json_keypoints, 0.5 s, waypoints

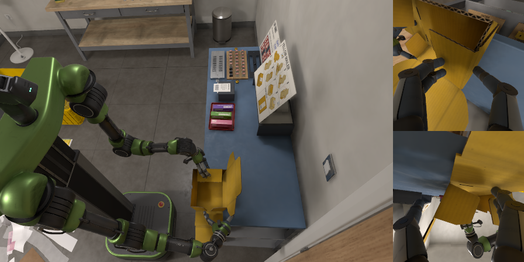R 606 -67 838, -9 85 -52, -96 -22 -19, 126, tips 0 -76 144, 12 68 148, -12 75 146. L 543 136 881, 45 -46 -76, 2 86 -51, 51, tips 0 36 145, 12 -34 146, -12 -31 147. Base. Camera 620 -424 2155, -10 54 -83, 100 4 -9
{"right": {"points": [617.0, -169.4, 900.1, 675.6, -51.1, 852.0, 535.7, -83.3, 824.5], "thumb": [0.0, -75.7, 144.2], "index": [11.5, 67.8, 147.6], "middle": [-11.5, 74.5, 145.6]}, "left": {"points": [488.3, 191.3, 973.2, 543.2, 166.9, 863.5, 541.9, 105.6, 899.4], "thumb": [0.0, 36.0, 145.4], "index": [11.5, -33.6, 146.5], "middle": [-11.5, -30.6, 146.5]}, "base": [0.0, 0.0, 0.000]}

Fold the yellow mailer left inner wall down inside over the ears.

{"right": {"points": [602.1, -174.4, 907.4, 667.4, -67.0, 844.6, 522.5, -83.5, 835.7], "thumb": [0.0, -103.2, 126.6], "index": [11.5, 106.1, 125.0], "middle": [-11.5, 102.8, 128.1]}, "left": {"points": [489.2, 189.2, 968.7, 543.4, 163.6, 859.2, 542.4, 104.6, 893.9], "thumb": [0.0, 33.9, 145.2], "index": [11.5, -31.0, 146.4], "middle": [-11.5, -30.3, 146.6]}, "base": [0.2, 0.0, 0.000]}
